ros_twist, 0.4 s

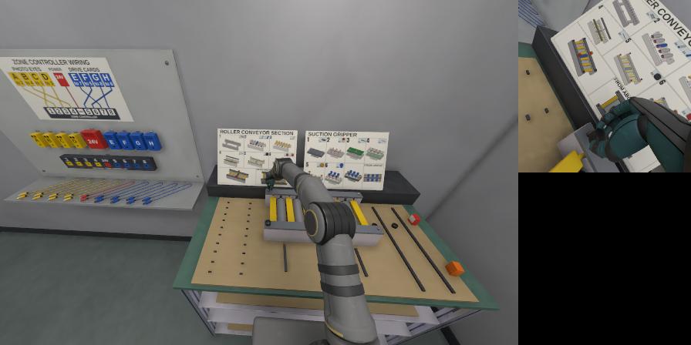R 667 149 148, -2 1 -100, 96 29 -1, 17, tips 13 25 104, 19 53 105, 4 54 105. Base. Camera 27 165 714, 80 5 -60, 6 -100 0

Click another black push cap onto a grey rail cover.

twist: {linear: {x: 0.013, y: 0.012, z: -0.015}, angular: {x: 0.01, y: -0.01, z: -0.01}}
gripper: {position: 0.001}
thumb: {thumb_x: 0.000, thumb_y: 0.000, thumb_z: 0.000}
index: {index_x: 0.000, index_y: 0.000, index_z: 0.000}
middle: {middle_x: 0.000, middle_y: 0.000, middle_z: 0.000}
cmd_vel: {linear: {x: 0.000, y: 0.000}, angular: {z: 0.000}}
